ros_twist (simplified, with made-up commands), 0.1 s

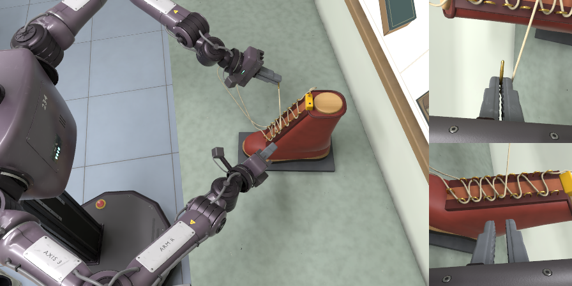R 656 14 188, 61 73 -31, 49 -4 87, 12. L 692 222 228, 86 -13 -49, -49 0 -87, 3. Base. Camera 565 -500 1103, -5 51 -86, 100 -3 -8

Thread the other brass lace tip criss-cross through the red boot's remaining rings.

right_twist: {linear: {x: 0.026, y: 0.131, z: 0.043}, angular: {x: 0.00, y: 0.00, z: 0.00}}
right_gripper: {position: 0.012}
left_twist: {linear: {x: 0.129, y: -0.007, z: -0.152}, angular: {x: 0.09, y: -0.04, z: 0.02}}
left_gripper: {position: 0.000}
cmd_vel: {linear: {x: 0.000, y: 0.000}, angular: {z: 0.00}}
